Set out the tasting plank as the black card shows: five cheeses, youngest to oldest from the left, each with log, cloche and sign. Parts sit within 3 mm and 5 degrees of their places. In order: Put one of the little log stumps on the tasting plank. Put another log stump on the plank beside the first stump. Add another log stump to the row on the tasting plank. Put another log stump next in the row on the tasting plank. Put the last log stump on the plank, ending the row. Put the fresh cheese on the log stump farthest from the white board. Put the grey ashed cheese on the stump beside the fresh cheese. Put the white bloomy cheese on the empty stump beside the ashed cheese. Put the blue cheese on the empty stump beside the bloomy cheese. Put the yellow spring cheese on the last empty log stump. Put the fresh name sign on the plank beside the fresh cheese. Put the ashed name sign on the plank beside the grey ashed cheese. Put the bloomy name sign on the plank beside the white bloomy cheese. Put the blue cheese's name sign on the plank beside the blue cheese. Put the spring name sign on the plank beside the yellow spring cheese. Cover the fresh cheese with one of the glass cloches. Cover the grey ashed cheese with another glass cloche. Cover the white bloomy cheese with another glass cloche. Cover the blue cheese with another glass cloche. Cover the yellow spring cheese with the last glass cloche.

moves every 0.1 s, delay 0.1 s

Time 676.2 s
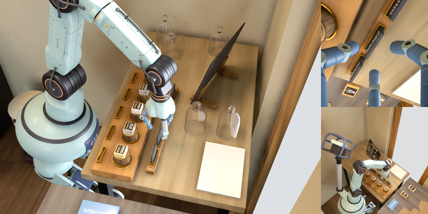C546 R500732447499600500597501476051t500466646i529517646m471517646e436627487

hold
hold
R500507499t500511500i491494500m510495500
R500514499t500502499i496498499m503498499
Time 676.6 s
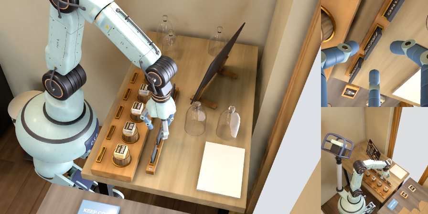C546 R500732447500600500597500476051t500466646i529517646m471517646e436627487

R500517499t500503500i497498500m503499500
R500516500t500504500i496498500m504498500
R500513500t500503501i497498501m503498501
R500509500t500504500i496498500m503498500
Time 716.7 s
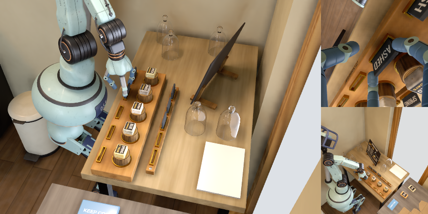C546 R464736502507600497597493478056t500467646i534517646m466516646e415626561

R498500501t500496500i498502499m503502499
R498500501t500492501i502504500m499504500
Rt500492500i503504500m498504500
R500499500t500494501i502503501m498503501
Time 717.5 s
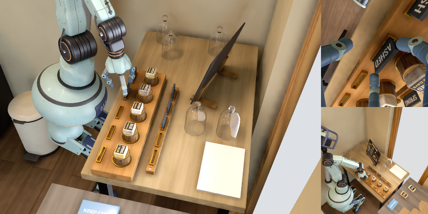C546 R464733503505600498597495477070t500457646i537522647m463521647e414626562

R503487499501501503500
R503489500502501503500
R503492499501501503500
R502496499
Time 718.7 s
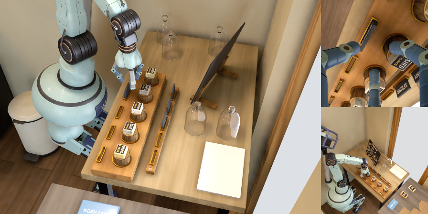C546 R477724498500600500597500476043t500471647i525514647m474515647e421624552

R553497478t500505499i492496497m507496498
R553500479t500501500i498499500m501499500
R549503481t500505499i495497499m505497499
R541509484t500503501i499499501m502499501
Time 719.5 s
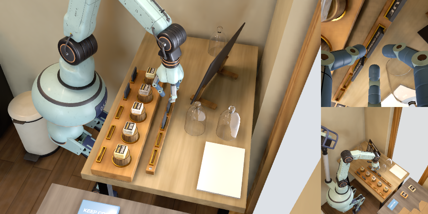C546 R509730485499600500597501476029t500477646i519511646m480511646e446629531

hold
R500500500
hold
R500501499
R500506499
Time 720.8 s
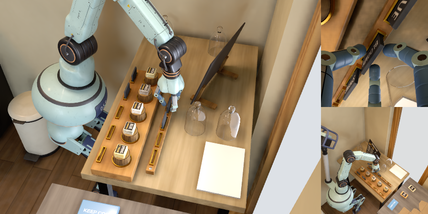C546 R510741484500600500597500476029t500478647i520511647m480512647e451631528

R500501500t500506500i490495500m510494500
hold
Rt500506499i495497499m506496499
Rt500506499i496498499m504498499
Rt500503499i496498498m504498498
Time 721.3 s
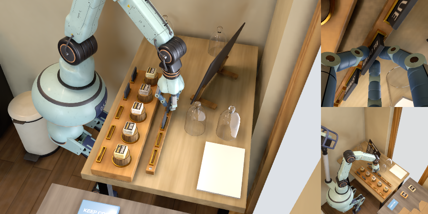C546 R510741484500600500597500476013t500484647i512507647m489507647e451631528

Rt500505498i492496497m508495497
Rt500507496i489494494m511493494
Ri492494495m509494495
R500495500t500508496i494495496
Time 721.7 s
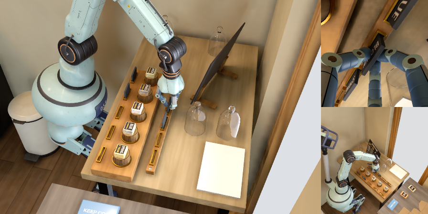C546 R510741484500600500597500476004t500487646i507505645m494505645e451631528

R500488500
R498479500m506495496
R496471499i495495497m506494496
R491468498
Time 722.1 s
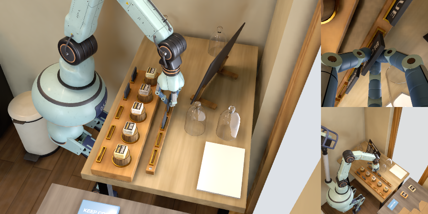C546 R510736484500600500597500476003t500487646i507505644m494505645e449630529

R486470498
R479473497499500500500
R472479496498500501500
R466485495498500501500t500508496i495494497m505494496
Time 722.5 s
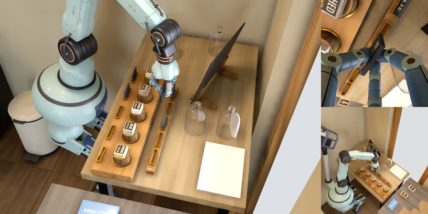C546 R502722483501600499597499476003t500487646i507505645m494504645e438626537

R461489493498500501500
R456495493497500502500
R453501493497500502500
R455506493497500501500
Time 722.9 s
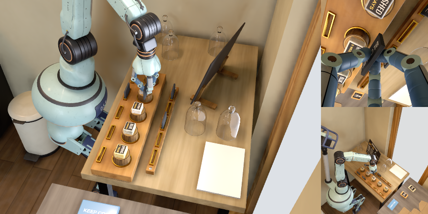C546 R486718481500600496597499476003t500487646i506504645m494504645e431625543

R459511493497500501500i496493496m505493496
R466516494497500502500
R474522495
R483524497498500501500i493496495m508496495
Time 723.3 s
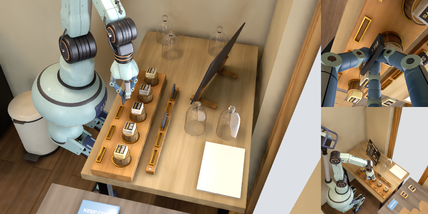C546 R468723478499600492597499476003t500486646i506504645m493504645e427625551

R491524498
R496518500
R499508500
R500501500
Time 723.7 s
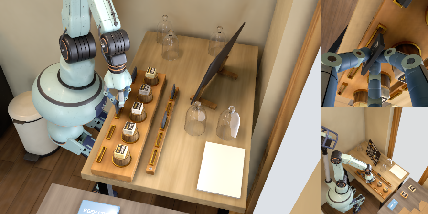C546 R463732477498600490597500476003t500487646i506504644m494504645e429625549

hold
hold
R500503500
R501506500t500508497i493495496m507494495
R501507500
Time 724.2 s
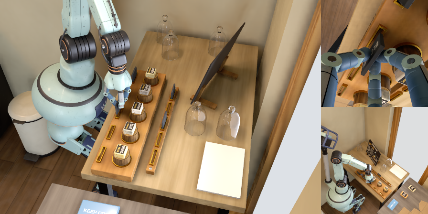C546 R463733477498599490597500476003t500487646i506504644m494504645e430625548

R500507501
R500505502
R501502502
R500502500504500499500t500507496i493496496m507495496
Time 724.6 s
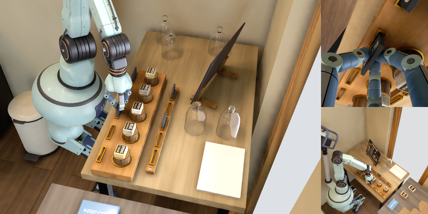C546 R463736477498599490597500476003t500487646i506504644m494504645e430625547

R499504498507500498500
R500505496507500499500
R500504496505500499500
hold
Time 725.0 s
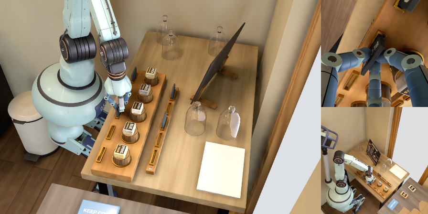C546 R463738477499600499597500476003t500487646i506504645m494504645e434625542

R500501500
R500501500
hold
Rt500506498i495496497m506496497
Rt500502499i498499499m502499499
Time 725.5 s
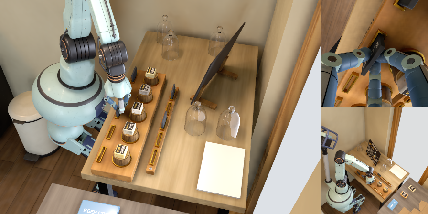C546 R463738476500600500597500476003t500487646i506505645m494505645e434625541

R500500500t500499500i501501500m499500500
R500499500t500497500i503502500m497501500
R500498500t500495500i504502500m495502500
R500491500t500490500i510505501m489506501
R501483501t500494500m490506501
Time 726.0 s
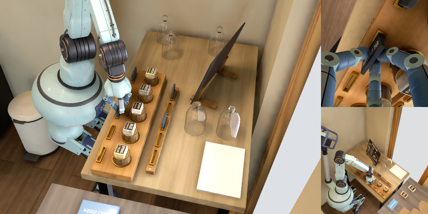C546 R463737476500600500597500476011t500482646i510507645m490506645e434625542

R506478504i508504501m492504501
R511476506i504502501
R518479509
R524483513
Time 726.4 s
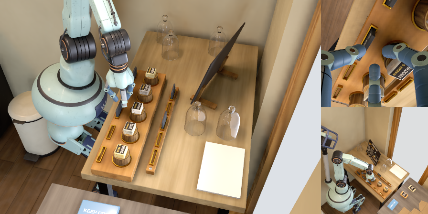C546 R468726479500600500597500476028t500477646i518511646m481511646e430625547

R532488517i501500500
R537494520
R544499523
R548502525
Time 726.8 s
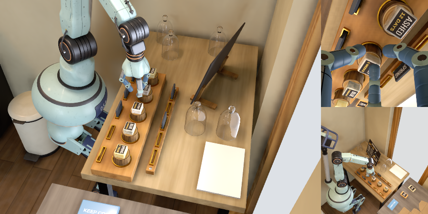C546 R484723488499600499597500476029t500477646i519511646m481511646e429625545

R551505527
R551508527
R547511524
R540513521
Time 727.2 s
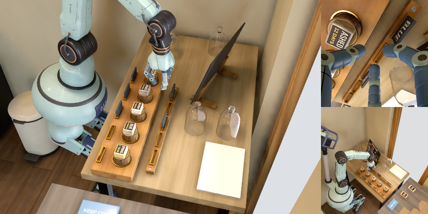C546 R506726499499600499597501476029t500477646i519511646m481511646e438626538

R528516515
R516517508
R507511503
hold
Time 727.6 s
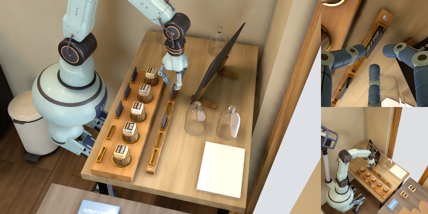C546 R514732503500600500597500476029t500477646i519511646m481511646e444628535

R500500500500500500500
hold
hold
R500507500
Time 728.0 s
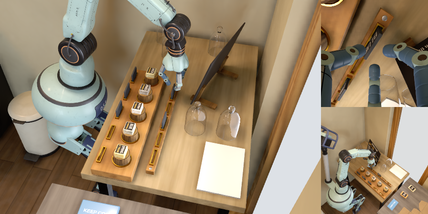C546 R515732503500600500597500476029t500477646i519511646m481511646e445628535

R500514501
R500517501
R500516500
R500512500
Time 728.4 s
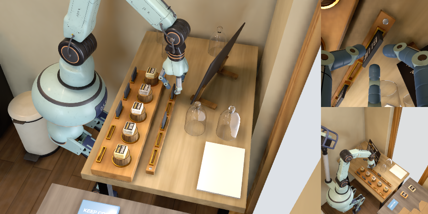C546 R515739503500600500597500476029t500477646i519511646m481511646e448629534

R500509500
R500505500
hold
R499500500
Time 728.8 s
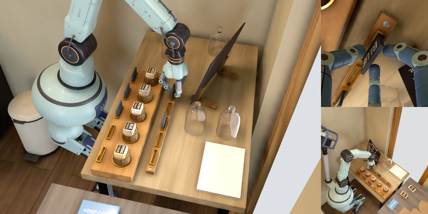C546 R515741503500600500597500476029t500477646i519511646m481511646e449630533

hold
R500500500t500505500i496497500m505497500
Rt500511500i491495500m509495500
Rt500508500i493496500m506496500
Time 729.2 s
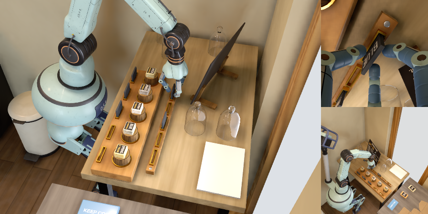C546 R514741503500600500597500476024t500480646i518510646m483510647e449630533

Rt500503499i495497498m505497498
Rt500503500i497498500m503498500
Ri497498499m504498499
Rt500506498i494496497m507496497
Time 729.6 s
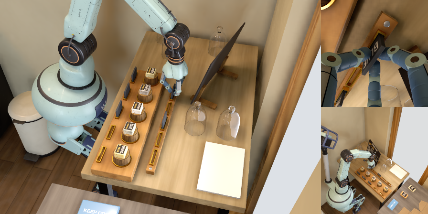C546 R514741503500600500597500476011t500486646i511506646m489506646e449630533

Rt500508496i490494494m510494494
R500499500i492495495m507494495
R500492500t500509496i494495497
R500483500
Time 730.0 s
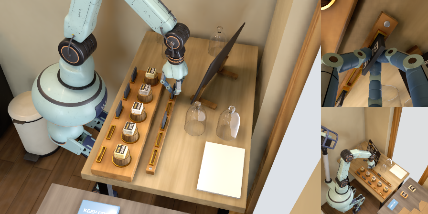C546 R514740503500600500597500476004t500488646i507505644m494505644e448629533

R497474498i495495497m504494497
R494468495i496494497
R490469491t500508496i494495496m506495496
R486472487
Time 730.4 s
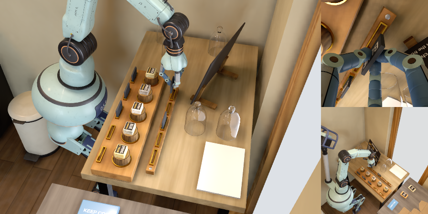C546 R513729502500600500597500476004t500488646i507505644m493505644e443628535

R480477482499500500500
R474483477
R468487472498500501500
R465492469
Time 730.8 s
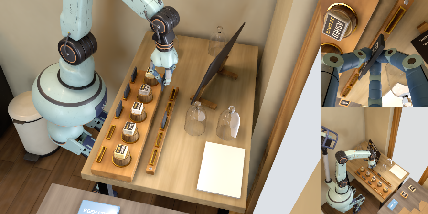C546 R501719491500600498597499476004t500488646i507505644m494505644e434625540

R460496464498500501500
R457499461497500501500
R456501461497500501500
R455501461497500502500
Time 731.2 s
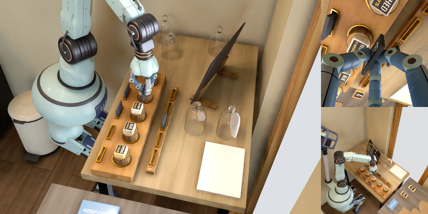C546 R485718477500600496597499476004t500488646i507505644m494505644e432625542

R458503463496500502500
R462506466
R468510471498500501500
R473515474498500501500
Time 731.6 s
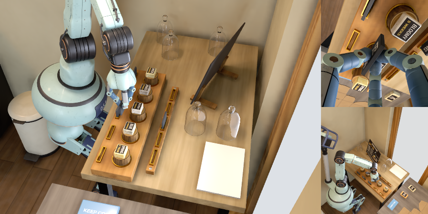C546 R467719462499600493597499476004t500488646i507505644m494505644e434625541

R479519481498500501500
R484522486498501501500
R490524491
R495522495499500501500
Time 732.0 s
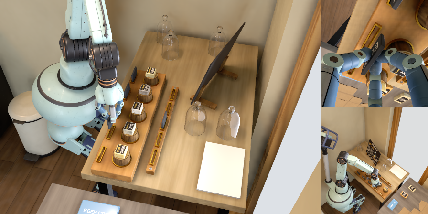C546 R458730453498600491597499476004t500488646i507505644m494505644e437626533

R498513498
hold
hold
R500500500
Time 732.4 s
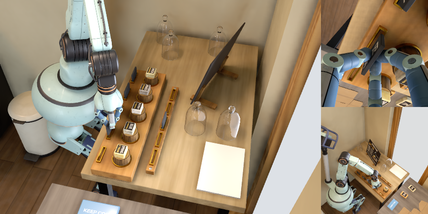C546 R457733453498600490597500476004t500488646i507505644m494505644e438627532

hold
R500502499502500502500
R501505498503501504500
R501506498502501503500
R500506500
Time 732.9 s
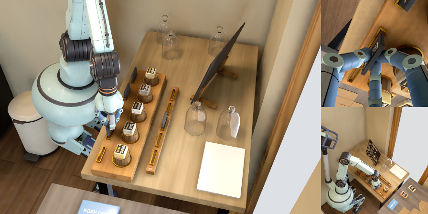C546 R457734453495600493597503475004t500488646i507505644m494505644e439627529

R500504502
R501502502501500500500
R500503500504500499500
R499504498507500498500
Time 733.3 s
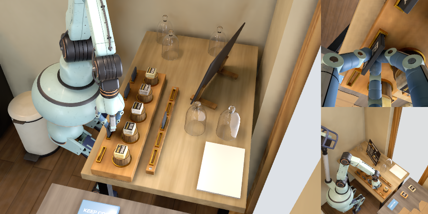C546 R457736453494600495597504475004t500488646i507505644m494505644e440628527

R499504496507500498500
R500505497505500499500
R500503499
hold
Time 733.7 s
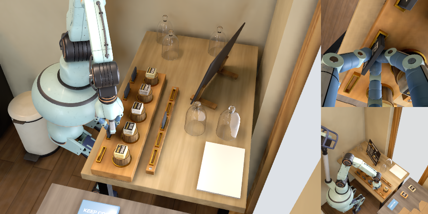C546 R457738452496600503597505475003t500488646i507505644m494505644e441629522

hold
hold
Rt500504498i497497498m503497498
R500500500t500499500i499500500m501500500
